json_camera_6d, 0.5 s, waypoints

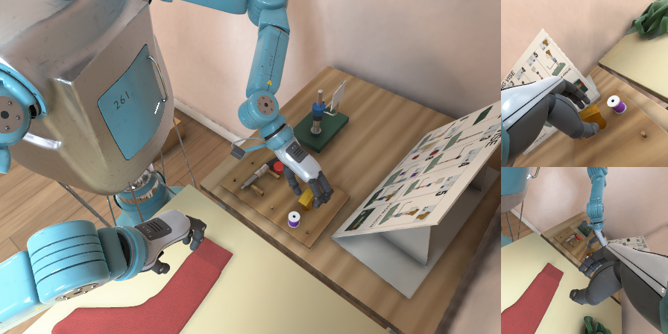R -120 142 570, 7 60 79, 65 -63 42, 41, tips 15 19 124, 24 74 126, 6 75 125. L 129 64 780, 25 71 66, -71 -33 62, 42, tips 15 -19 124, 24 -75 125, 6 -75 125. Base. Camera 1507, -7 -60 -79
{"right": {"position": [-0.120, 0.142, 0.570], "rotation": [-0.758, -0.486, 0.434, 0.648, -0.632, 0.424], "gripper": 0.041, "thumb": [0.015, 0.019, 0.124], "index": [0.024, 0.074, 0.126], "middle": [0.006, 0.075, 0.125]}, "left": {"position": [0.129, 0.064, 0.780], "rotation": [-0.655, 0.627, -0.422, -0.713, -0.329, 0.619], "gripper": 0.042, "thumb": [0.015, -0.019, 0.124], "index": [0.024, -0.075, 0.125], "middle": [0.006, -0.075, 0.125]}, "base": [0.000, 0.000, 0.000]}

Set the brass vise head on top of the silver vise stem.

{"right": {"position": [-0.120, 0.142, 0.570], "rotation": [-0.757, -0.488, 0.435, 0.650, -0.631, 0.424], "gripper": 0.041, "thumb": [0.015, 0.019, 0.124], "index": [0.024, 0.075, 0.126], "middle": [0.006, 0.074, 0.125]}, "left": {"position": [0.129, 0.066, 0.783], "rotation": [-0.646, 0.636, -0.422, -0.720, -0.325, 0.613], "gripper": 0.032, "thumb": [0.015, -0.024, 0.124], "index": [0.024, -0.070, 0.125], "middle": [0.006, -0.071, 0.125]}, "base": [0.000, 0.000, 0.000]}
